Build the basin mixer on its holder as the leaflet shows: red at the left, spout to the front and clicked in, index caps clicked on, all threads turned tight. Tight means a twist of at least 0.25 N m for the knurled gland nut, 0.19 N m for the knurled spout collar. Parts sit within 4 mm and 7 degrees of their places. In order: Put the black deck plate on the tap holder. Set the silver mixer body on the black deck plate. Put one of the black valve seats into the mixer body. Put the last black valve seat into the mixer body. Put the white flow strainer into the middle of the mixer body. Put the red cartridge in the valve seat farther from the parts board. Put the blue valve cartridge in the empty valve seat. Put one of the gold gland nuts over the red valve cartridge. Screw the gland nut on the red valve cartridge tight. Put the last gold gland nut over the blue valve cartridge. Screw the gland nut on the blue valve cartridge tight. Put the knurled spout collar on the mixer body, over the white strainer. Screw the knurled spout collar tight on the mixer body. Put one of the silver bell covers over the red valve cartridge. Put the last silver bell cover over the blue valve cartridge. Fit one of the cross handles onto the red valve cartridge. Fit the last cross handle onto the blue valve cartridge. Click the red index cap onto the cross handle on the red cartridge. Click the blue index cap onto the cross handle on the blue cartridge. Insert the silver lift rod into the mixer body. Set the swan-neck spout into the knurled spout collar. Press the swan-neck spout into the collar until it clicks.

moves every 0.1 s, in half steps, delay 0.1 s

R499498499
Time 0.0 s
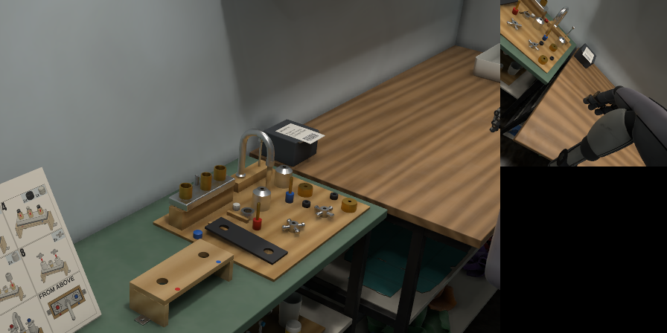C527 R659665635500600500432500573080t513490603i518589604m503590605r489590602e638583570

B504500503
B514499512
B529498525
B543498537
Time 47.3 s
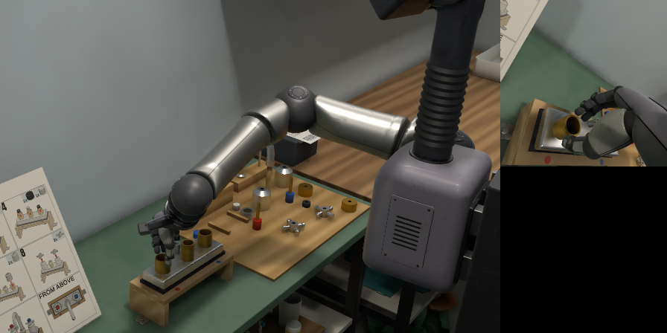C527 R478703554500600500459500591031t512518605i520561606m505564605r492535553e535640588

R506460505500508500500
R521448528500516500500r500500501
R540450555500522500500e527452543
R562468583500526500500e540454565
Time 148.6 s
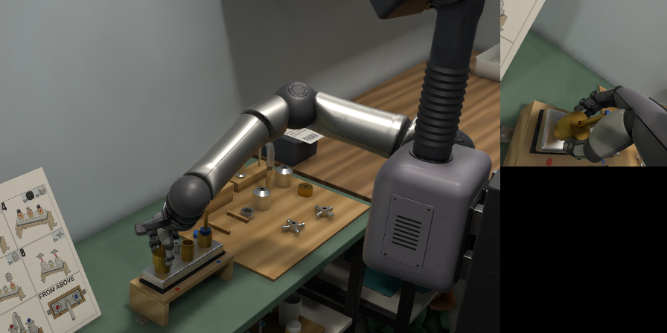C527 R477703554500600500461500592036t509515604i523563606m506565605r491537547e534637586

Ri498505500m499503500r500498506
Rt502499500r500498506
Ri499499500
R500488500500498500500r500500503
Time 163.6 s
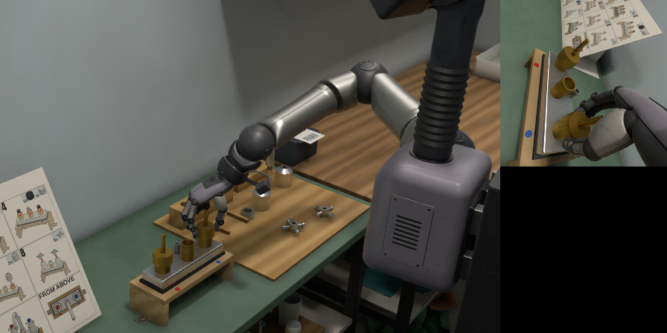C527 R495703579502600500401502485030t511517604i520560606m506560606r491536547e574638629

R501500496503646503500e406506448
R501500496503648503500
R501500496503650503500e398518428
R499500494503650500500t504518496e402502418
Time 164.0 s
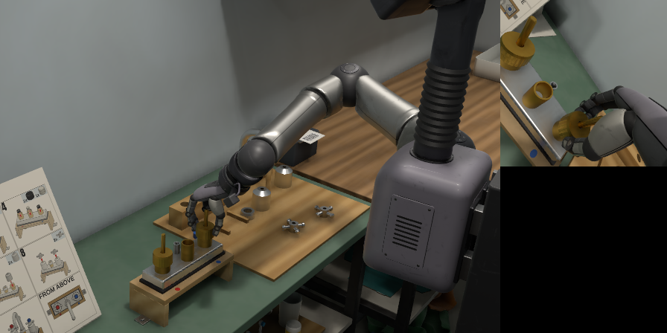C527 R495703579501600499417502556030t512517604i520560606m505560605r491536547e562639622

R499500494503622500500t502509498i500495499m500496499e422490427
R499500494504578498500t499500500i500501500m500501500
R499500494503538500500t500499500i500502500m500502500
Rt501497500i500503500m500503500
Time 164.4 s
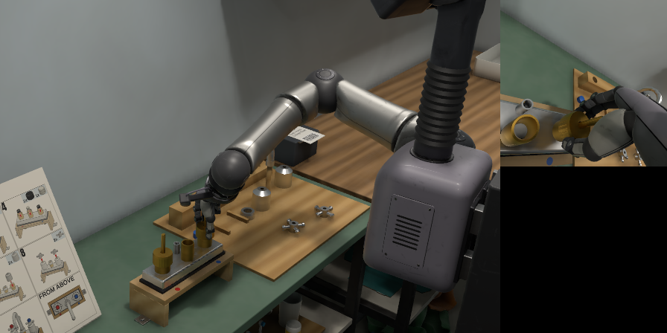C527 R495703579500600499472501596032t511516604i520561606m505561606r491536547e549638612

Rt502496500i500504500m500503500
R501498498t501493500i500508500m500507500r500499502
Rt501495500i500506500r500498505
Ri500503500r501498506
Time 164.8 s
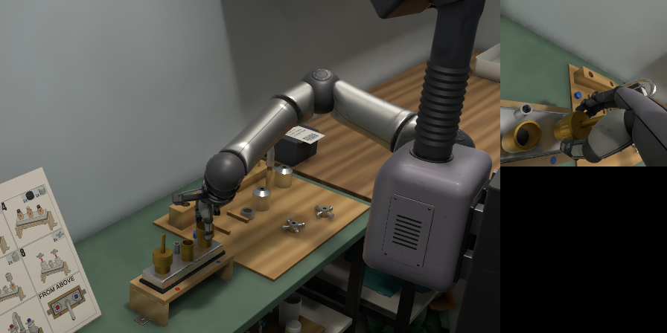C527 R495703579500600500478500597041t512512604i520566606m505565606r491536547e548638610

Rm500501500r501499505
Rr500500504
hold
hold
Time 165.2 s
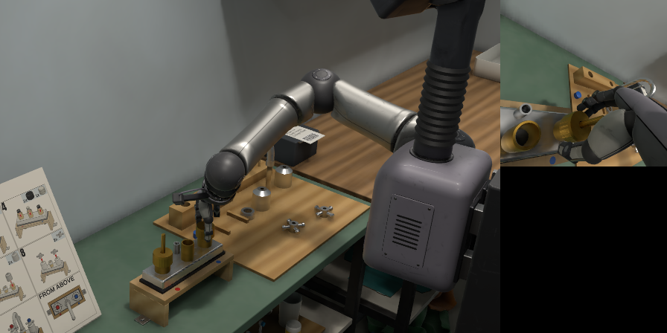C527 R495703579500600500478500597047t513509604i520569606m505569606r492534554e548638610

R501500498r500500501
R501502498
R502504501502472501500
R502504501502426501500
R502500501500384500500e568480560
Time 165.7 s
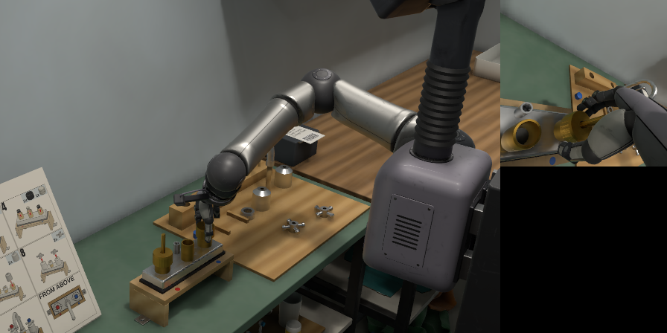C527 R495703579500600500472500596047t513509604i520569606m505569606r492534555e548638611

R503498500500360500500
R503498497500350500500
R503498497500346500500e604496568
R503498497500350500500
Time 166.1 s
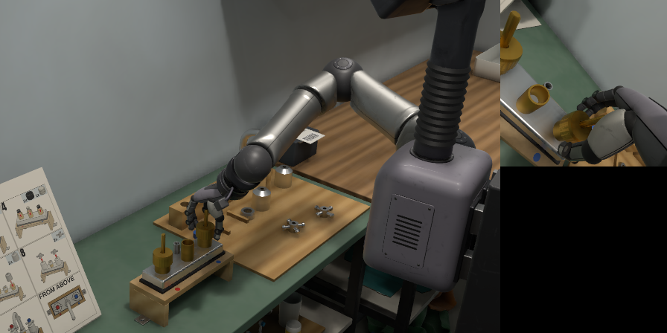C527 R495704579501600500415501553047t513509604i520569606m505569606r492534555e560635620

R503498497500356500500e575482535
R503498497499368502500e543450507
R498496499497384503500
R494492501497402503500
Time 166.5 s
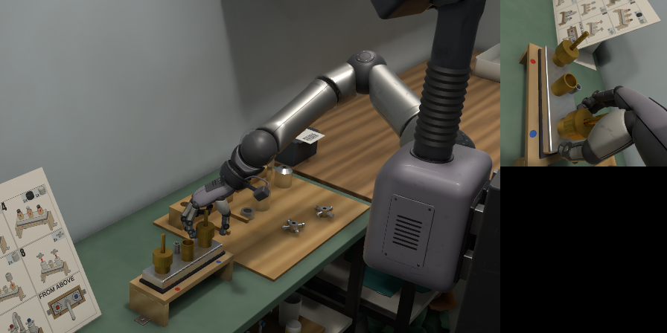C527 R496704579503600501402503479047t513509604i520569606m505569606r492534555e572632626

R492492501497412503500
R494496501499408502500
R497498500499398502500
R500498497497386500500
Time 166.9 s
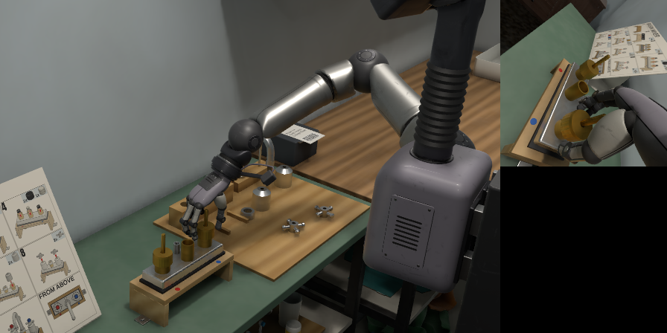C527 R495704579502600502424502435047t513509604i520569606m505569606r492534555e573631627

R501498496497372500500
R501496493497358500500t500505500i500497499m500495499e425560465
R499496494497350500500i500496499
R499496494496354499500t500505500i500495500m500495500
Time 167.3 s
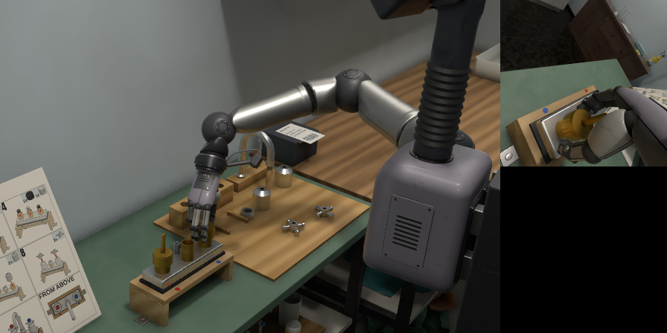C527 R495703579501600502482502402043t513511604i520568605m505567605r492534555e566642625

R501498496496392499500t500504500i500495500m500496500
R501498496497436500500t500504500i500495500m500496500
Rt500504500i500495500m500495500
Rt500499500i500498500m500495500
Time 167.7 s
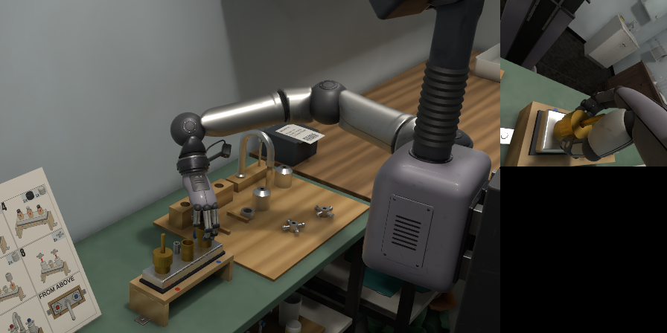C527 R495703579500600500537500407034t513515604i520562605m505562605r492534555e554647617

Rt500503500m500499500
R501498498503506500500t500511498i499496499m500497498r500500498
R500500500503546500500t501518496i499493498m500494497e534502528
R503500500502590501500t501518495i499492498m500492497r500500497
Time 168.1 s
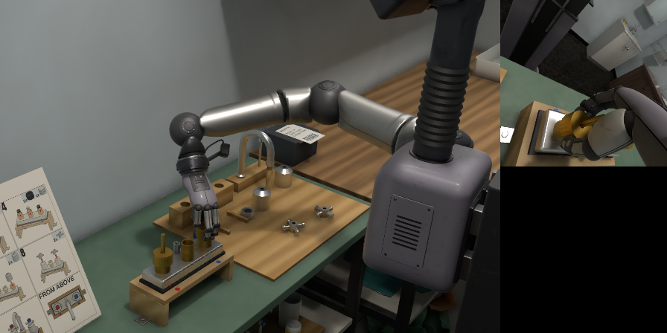C527 R495703579500600500538500407032t513517604i520562605m505561605r492534554e553646617

R503498500502628501500t502518496i499490499m500491498
R503498500499644502500i499490499r500500498
R501498498499642502500i499490498r500500498
R501498498497636503500m500490497r500500498
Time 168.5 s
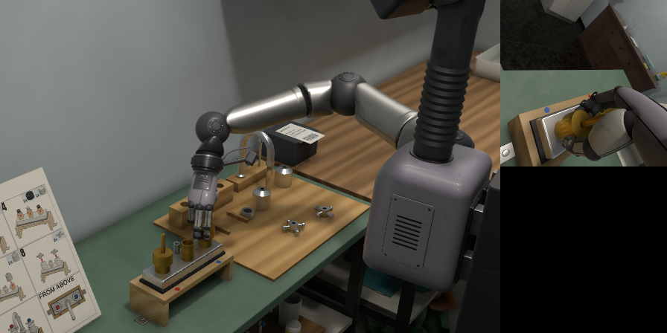C527 R495703579501600502475502403030t512518604i520562606m505561605r492534552e564644624

R500498497497620503500
R500498497497600503500r500500498
R501498498497584503500e501402470
R503498497499572502500
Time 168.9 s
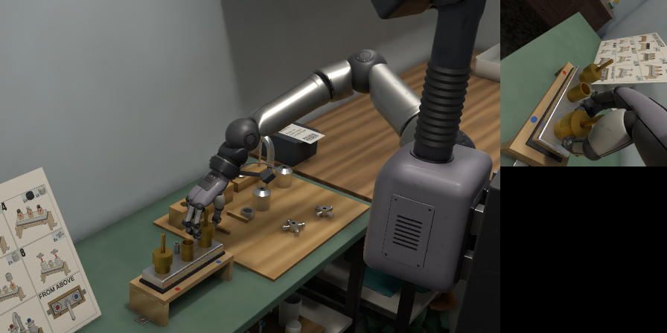C527 R495704579500600502422501437030t512518604i520561605m505560605r492534550e572632626

R503498497497570500500r500501498e481416454
R503498497498576499500
R503498497498586499500
R501498498499598502500
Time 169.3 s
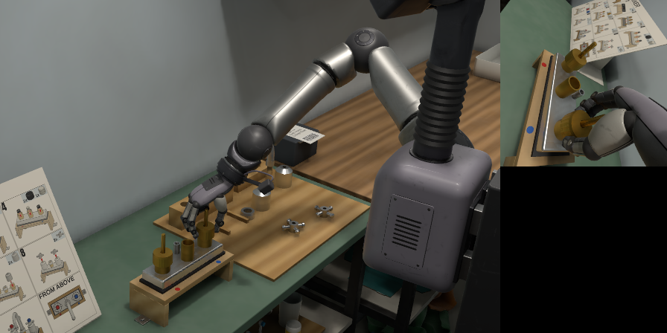C527 R495704579501600501404501471030t512518604i520561605m505561605r492535548e570619620

R501498498500614503500t504517496r500501499
R500498497502632504500
R500496497502646504500
R500496497503652503500
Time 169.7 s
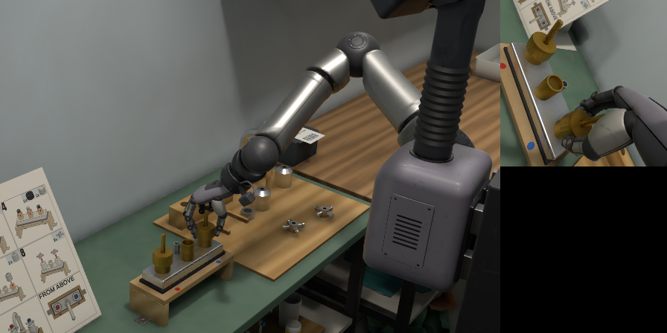C527 R495704579501600500405501531030t513518604i520561605m505560605r492536547e565621619

R500496497502654501500e409518424
R500496497502650501500t502515497i499492499m500493498
R501498496502614501500t501506499i500497499m500498499
R503496497503570500500t500499500i500501500m500501500
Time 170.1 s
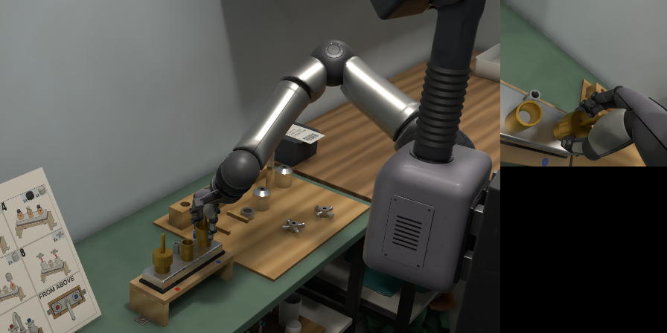C527 R495704579500600500457500590031t513517605i520561605m505560605r492536546e552622608

Rt501498500i500503500m500502500
R503498497t501497500i500504500m500503500
Rt501497500i500504500m500504500
Rt500494500i500505500m500506500r500499504
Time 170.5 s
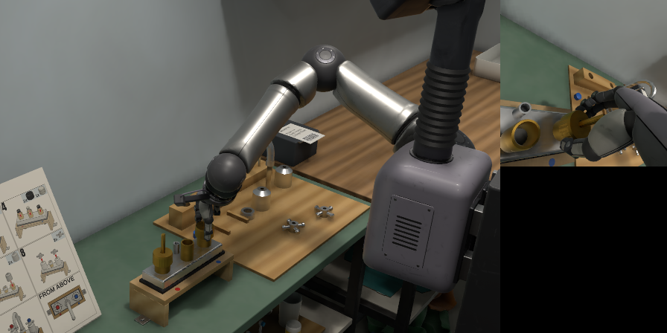C527 R495703579500600501476499597036t513514605i520564605m505563605r492536546e547624603

Rt500495500m500505500
Rt500497500r500499504
Rr500499505
R501498498
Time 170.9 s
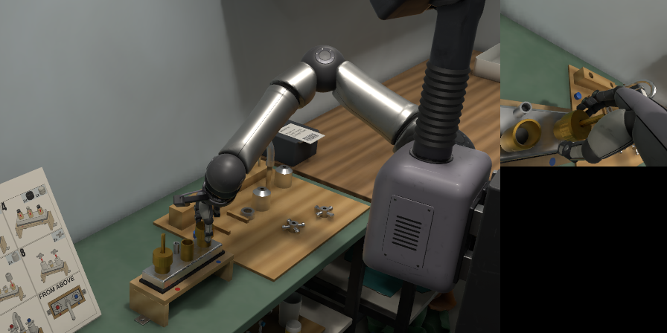C527 R495703579500600501476499597046t513510605i520568605m505569605r492535551e547624603

Rr500499504
Rr500500502
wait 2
R501498498500454500500e523494526
R501500498500408500500
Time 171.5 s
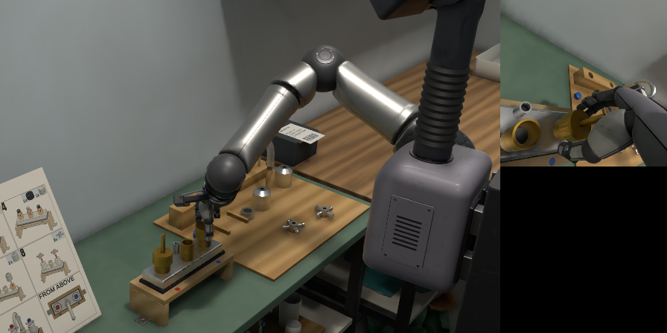C527 R495703579500600501476499597046t513509605i520568605m505569605r492534555e547624603

R501500498498370499500
R504498498498354499500e587486577
R503498497498348499500
R503496497500348500500
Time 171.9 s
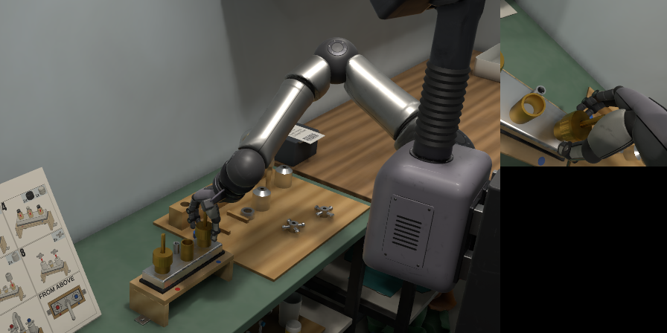C527 R495704579501600500429500570046t513509605i520568605m505569605r492534555e555621611

R503498497499360502500
R503498497499374502500
R503498497499388502500e524454489
R500496497499410502500
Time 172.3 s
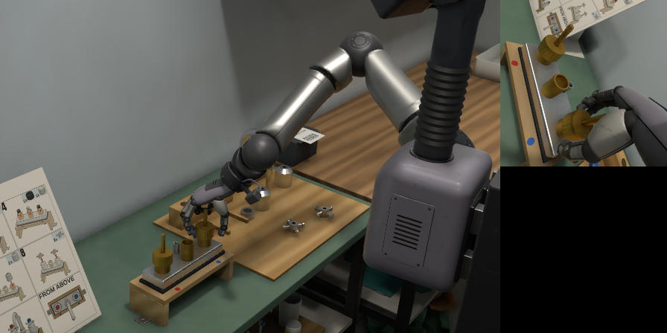C527 R496704579502600501400502500046t513509605i520568605m505569605r492534555e568620620

R496494499499428504500
R493494499499442504500
R494496501500448503500
R497498500499448502500
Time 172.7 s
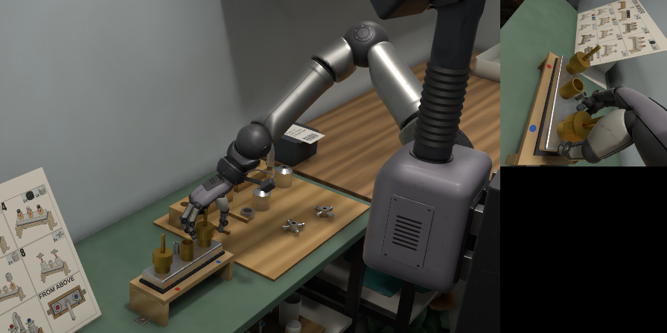C527 R496703579501600501410501457046t513509605i520568605m505569605r492534555e569615618

R500498500500444500500
R501498498500422500500
R501498498500400500500
R501500498500376500500
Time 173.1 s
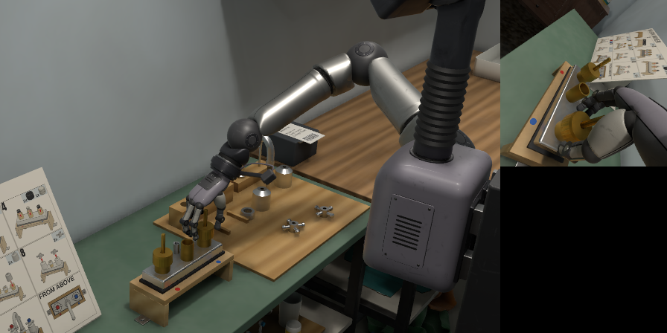C527 R495703579501600501426501432046t513509605i520568605m505569605r492534555e571629625

R501498498497362500500
R501498496497384500500e434536467
R501498493497424500500e448492466
Re464456468
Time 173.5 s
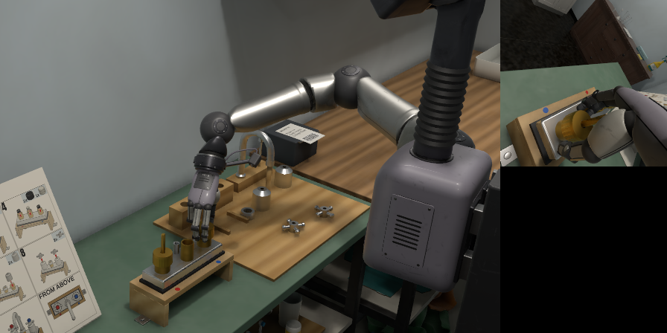C527 R495703579501600501484501401046t513509605i520568605m505569605r492534555e564641624

Re475436470
Re479432468
R500498500e480430464
Re480432458
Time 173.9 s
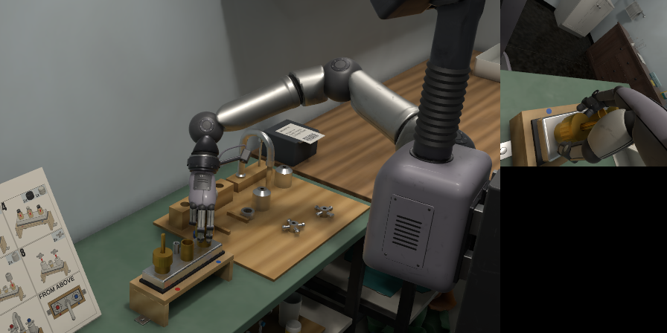C527 R495703579500600500500500400046t513509605i520568605m505569605r492534555e559633619

Re478436454
Re477440448
Re476444444
R500498500500494500500t500504500i499496500m500496500e472454442
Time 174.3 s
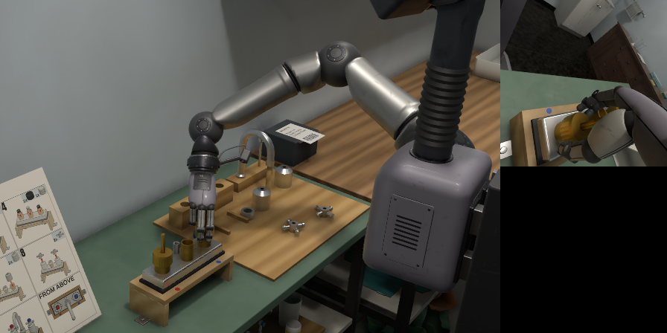C527 R495703579500600500500500400046t513509605i520568605m505569605r492534555e556623612

R500498500500456500500t500505500i499495500m500495500e458486443
R500498500500418500500t500505500i500495500m500495500
R500498497500418500500t500505500i500495500m500495500
Rt500504500i500495500m500495500
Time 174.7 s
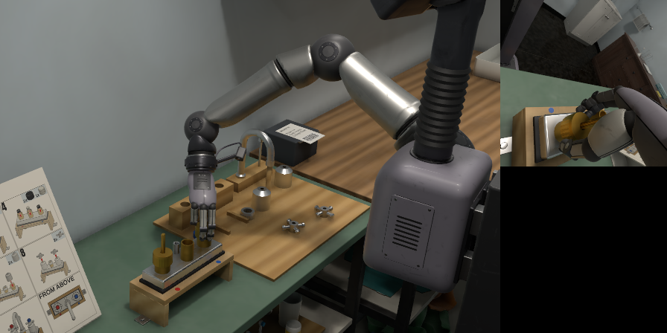C527 R495703579500600500516501401038t513513605i520564605m505565605r492534555e550619604

Rt500499500i500495500m500495500
Ri500501500m500495500
Rt500507498i500498499m500498499
R500500500500506500500t500516497i499495499m500496498r500500498
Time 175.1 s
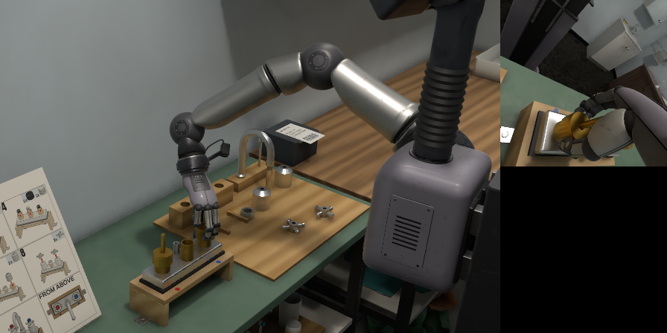C527 R495703579500600500539500408034t513513605i520561605m505560606r492534555e546622601

R500500500500546500500i499494499m500495498
R501498498500590500500t500510498i499495499r500500497
R503498497500628500500t501511498i499494499m500494498
R501498498500644500500t501512498m500493498r500500498
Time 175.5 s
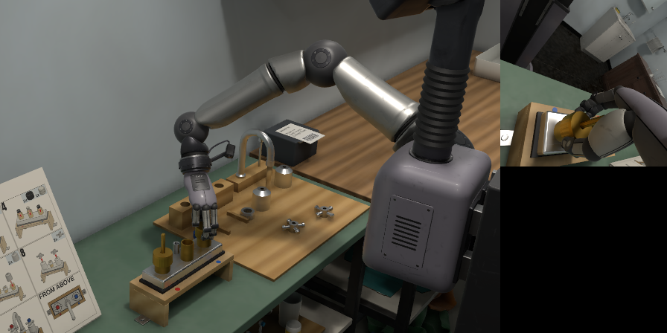C527 R495703579500600501522500402031t512516604i520561605m505561605r492534553e549620603

R501498498500652500500t502513498i499494499r500500498e567430513
R501498498500654500500t502515497i499493499m500492498r500500498
R501498498500654500500t503517496i499492498m500492497r500500498
R503498500502654501500t503518496r500500498
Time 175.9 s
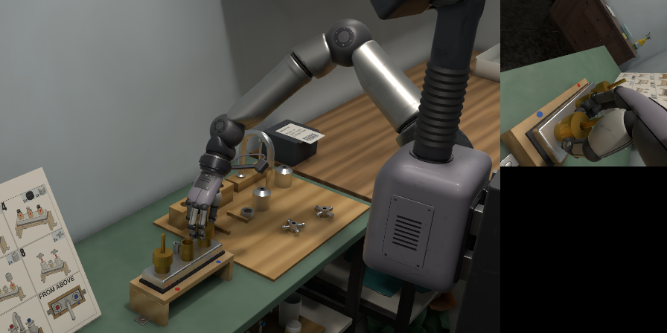C527 R495703579500600500446500416031t512516604i520560605m505560605r492534551e559610606

R503498500502654501500r500501498
R503498500502654501500r500501498e486462440
R503496500502652501500
R503498500502652501500e455476402
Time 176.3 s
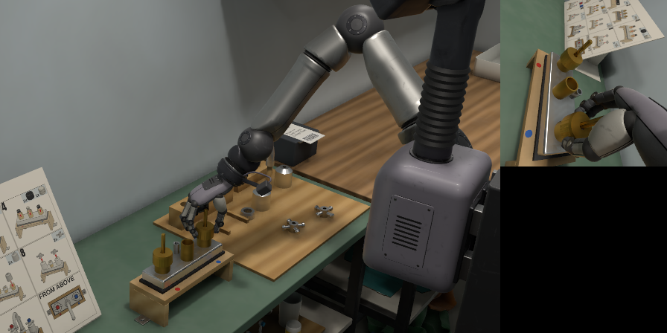C527 R495703579500600500402500483031t512517604i520560605m505560605r492535548e562602600

R503498500503652500500i499491498m500491497r500501499
R504498498503654500500e444506406
R504496498503654500500
R505498497503646500500t502513498i499494499m500494499
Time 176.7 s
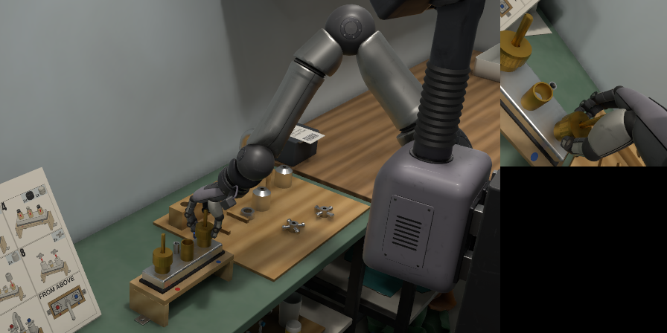C527 R495703579500600500420500560031t513517604i520560605m505560605r492536547e554599585

R505498497501606498500t500504500i499498500m500498500
R504498495501562498500t500499500i500501500m500501500
Rt500498500i500502500m500502500
Rt500497500i500503500m500503500
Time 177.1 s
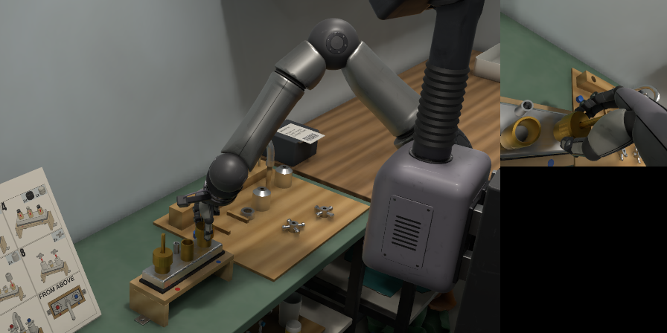C527 R495703579500600501473500596033t513516605i520561605m505561606r492536547e547604579

R503498497t500496500i500504500m500504500
Rt500495500i500507500m500506500r500499504
Ri500505500
Rt500498500r500499504
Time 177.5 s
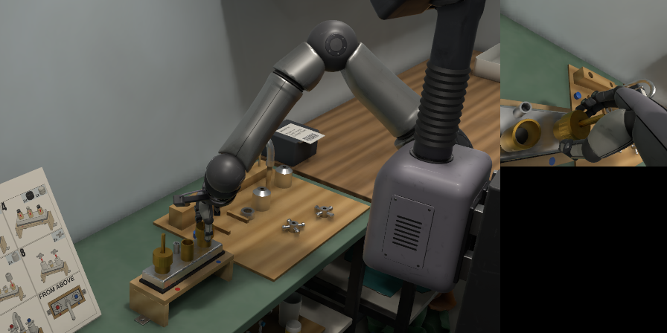C527 R495703579501600501477499597041t513512605i521566605m505566605r492536548e547605578

Ri499501500r500499505
hold
hold
R501498498500492500500r500500502
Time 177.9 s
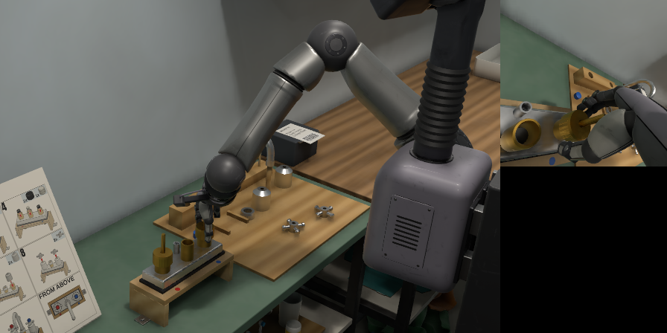C527 R495703579501600501476499597046t513510605i520569605m505569605r492534554e547605578

R500498500500454500500
R500498500500410500500
R500500500500372500500
R504500498498356499500
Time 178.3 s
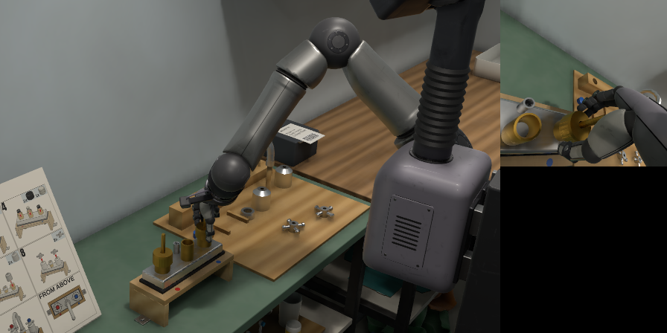C527 R495703579500600501459499591046t513510605i520569605m505569605r492534556e549603580

R505500497498348499500e558488590
R504500495498348499500
R505500497498346499500
R504500498500346500500
